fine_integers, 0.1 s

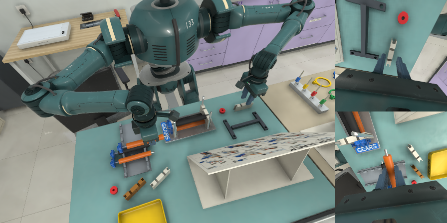R 401 -194 141, 0 -1 -100, 100 -7 0, 19. L 319 266 67, 0 0 -100, -100 7 0, 30. Base. Camera 690 -193 661, -59 14 -80, 32 95 -7
40051,-19383,14142,22955,21341,-78,1879,31884,26637,6738,-21377,22998,-24,3013,0,0,0

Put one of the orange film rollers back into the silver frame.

37821,-14612,16900,22972,21376,-82,1485,31879,26641,6743,-21376,22999,-31,3013,-18,21,0
